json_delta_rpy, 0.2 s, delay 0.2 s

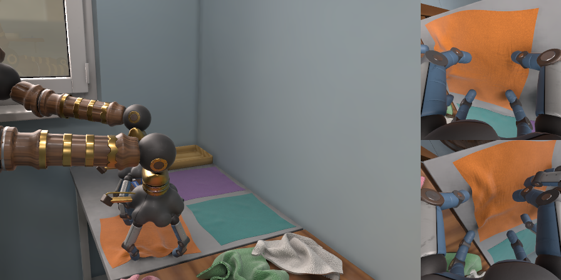R 384 -326 830, 18 33 -93, 94 22 26, 120, tips 0 -70 179, 70 0 179, 0 70 179, -70 0 179. L 431 -186 814, -12 -30 -95, -41 88 -22, 113, tips 0 68 179, 65 0 179, 0 -65 179, -66 -1 179. Base. Camera -47 -1023 1341, 63 72 -30, 76 -65 3

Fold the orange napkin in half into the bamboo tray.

{"left": {"position": {"x": 0.9, "y": 1.7, "z": -1.3}, "rotation": {"roll": 0.6, "pitch": 0.0, "yaw": 0.0}, "grip": 0.49, "thumb": {"thumb_x": 0.0, "thumb_y": -1.3, "thumb_z": 0.3}, "index": {"index_x": -1.6, "index_y": 0.0, "index_z": 0.4}, "middle": {"middle_x": 0.0, "middle_y": 1.8, "middle_z": 0.1}, "ring": {"ring_x": 1.6, "ring_y": 0.5, "ring_z": 0.4}}}
